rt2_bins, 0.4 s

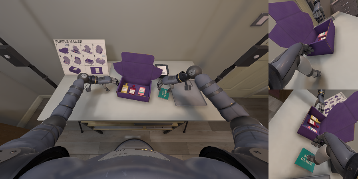R 501 -217 384, -1 2 -100, 33 94 1, 43, tips 15 17 125, 21 76 126, 4 76 126, -13 77 122, -28 77 110. L 561 172 332, 4 -38 -92, -31 88 -37, 77, tips 15 -1 124, 21 -93 125, 4 -93 125, -12 -94 121, -28 -95 107. Base. Head 0 54. Camera 123 0 919, 58 0 -81, 0 -100 0

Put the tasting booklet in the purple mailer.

0 128 116 106 128 128 125 11 128 118 128 128 139 128 128 141 128 128 139 128 128 140 124 128 128 128 128 128 128 49 128 128 128 128 128 128 128 128 128 128 128 128 128 128 128 128 128 128 128 128
